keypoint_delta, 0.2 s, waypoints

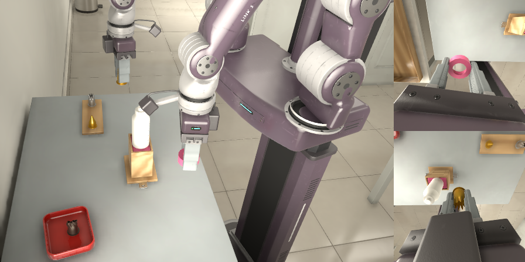R -153 518 890, 0 100 1, -41 -1 91, 23. L 36 499 558, 0 100 -1, -7 1 100, 42. Base. Camera 798, 6 61 79, 99 -10 0

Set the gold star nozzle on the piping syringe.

R554503434506499507495500490 L500501499502499492499499512 B501500500
